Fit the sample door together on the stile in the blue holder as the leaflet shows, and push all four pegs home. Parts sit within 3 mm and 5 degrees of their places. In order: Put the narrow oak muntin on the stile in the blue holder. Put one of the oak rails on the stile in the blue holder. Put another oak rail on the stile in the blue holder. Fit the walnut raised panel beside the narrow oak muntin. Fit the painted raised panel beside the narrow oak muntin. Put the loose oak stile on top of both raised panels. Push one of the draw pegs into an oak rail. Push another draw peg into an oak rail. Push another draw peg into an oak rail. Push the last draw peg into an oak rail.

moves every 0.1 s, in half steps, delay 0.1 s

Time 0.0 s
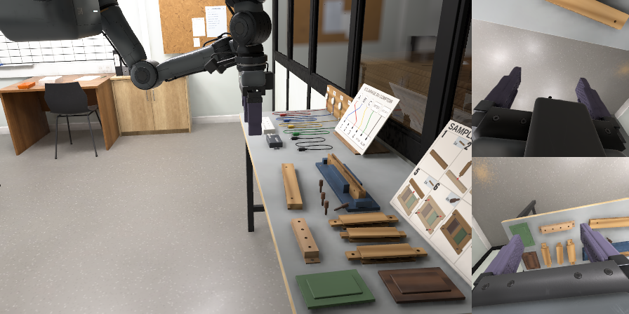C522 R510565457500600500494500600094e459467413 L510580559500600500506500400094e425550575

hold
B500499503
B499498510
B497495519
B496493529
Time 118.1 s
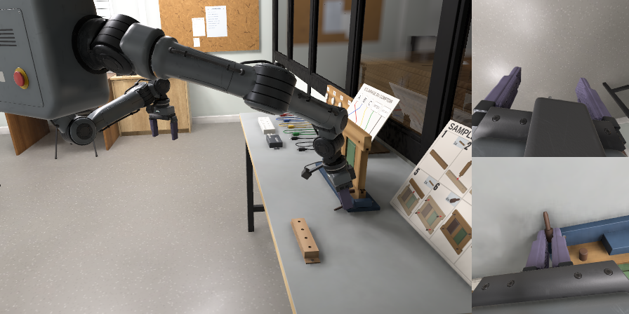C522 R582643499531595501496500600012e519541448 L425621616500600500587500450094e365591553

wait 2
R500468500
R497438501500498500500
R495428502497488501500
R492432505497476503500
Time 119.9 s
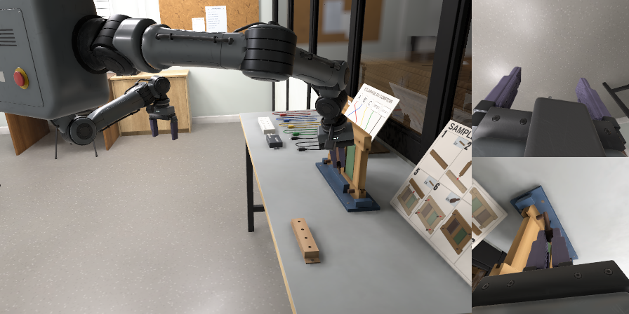C522 R575609505521593529402520508012e517520430 L425621616500600500587500450094e365591553

R495474509500436483500
R495476509501436481500
R495476509501436481500
R496478509502436479500
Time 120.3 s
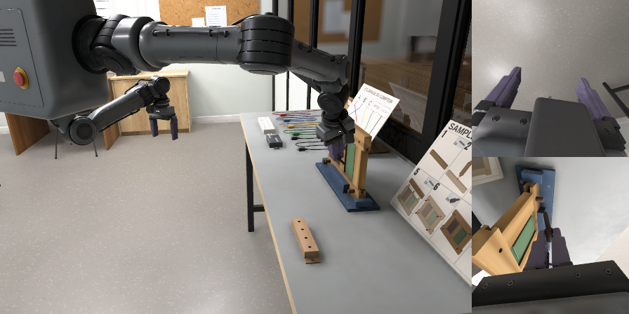C522 R573604507517591538414533461012e515516427 L425621616500600500587500450094e365591553

R499480508504438478500
R499482508505438476500
R502484507504438474500
R504484506504440472500
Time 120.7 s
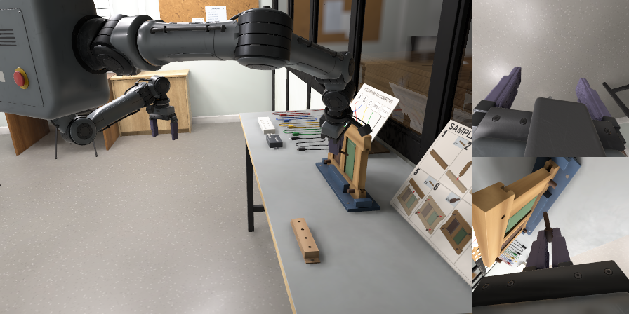C522 R573600509513587548449547428012e514514425 L425621616500600500587500450094e365591553

R506486507504440472500
R509490505504442472500
R517492506506452474500
R521494506505464481500
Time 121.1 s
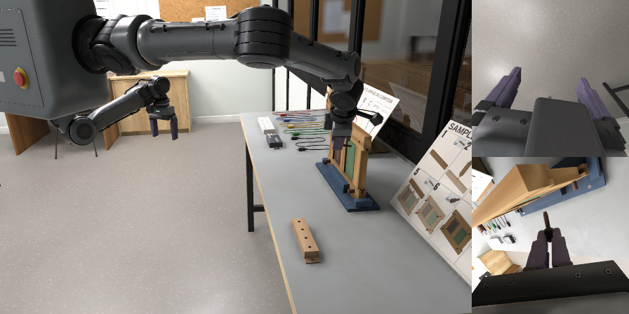C522 R576597511508583556493556418012e514514426 L425621616500600500587500450094e365591553

R520496503504480489500
R516498502502492494500
R508500501
hold
